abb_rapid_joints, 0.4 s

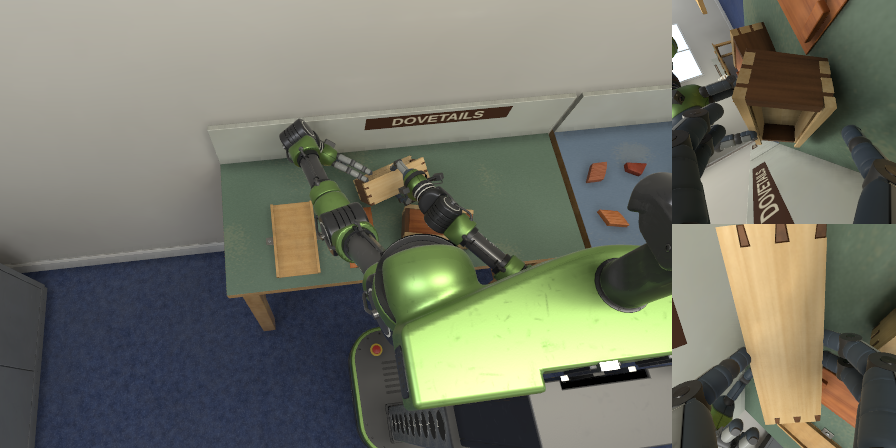R joints -40 -1 93 -48 -26 -128, 544 83 944, 53 20 -82, -78 -27 -57, 63, tips 0 -39 144, 12 41 146, -12 41 146. L joints 14 34 44 30 -83 -150, 588 195 935, -38 -81 -44, 54 20 -82, 116, tips 0 67 146, 12 -66 147, -12 -66 147. Torso joints 748. Base. Camera -71 389 2256, 36 -8 -93, -13 -99 3
T_ROB_R: MoveAbsJ [-39.7,-1.1,92.9,-48.3,-25.9,-128.5], vmax, fine, tool0;
T_ROB_R: g_MoveTo 63.3;
T_ROB_R: Set_thumb [0.0,-39.2,144.4];
T_ROB_R: Set_index [11.5,41.2,146.4];
T_ROB_R: Set_middle [-11.5,41.3,146.4];
T_ROB_L: MoveAbsJ [14.4,34.3,43.5,30.0,-83.1,-149.8], vmax, fine, tool0;
T_ROB_L: g_MoveTo 116.1;
T_ROB_L: Set_thumb [0.0,67.3,145.6];
T_ROB_L: Set_index [11.5,-65.9,146.7];
T_ROB_L: Set_middle [-11.5,-65.9,146.7];
Set_torso [748.0];
Set_base [0.0,0.0,0.0];

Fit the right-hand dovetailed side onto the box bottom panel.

T_ROB_R: MoveAbsJ [-39.4,-1.0,92.7,-48.4,-25.5,-128.3], vmax, fine, tool0;
T_ROB_R: g_MoveTo 48.6;
T_ROB_R: Set_thumb [0.0,-5.2,135.4];
T_ROB_R: Set_index [11.5,12.2,140.5];
T_ROB_R: Set_middle [-11.5,12.3,140.4];
T_ROB_L: MoveAbsJ [12.2,33.6,41.8,30.8,-81.5,-149.0], vmax, fine, tool0;
T_ROB_L: g_MoveTo 115.3;
T_ROB_L: Set_thumb [0.0,65.8,145.6];
T_ROB_L: Set_index [11.5,-64.6,146.7];
T_ROB_L: Set_middle [-11.5,-64.6,146.6];
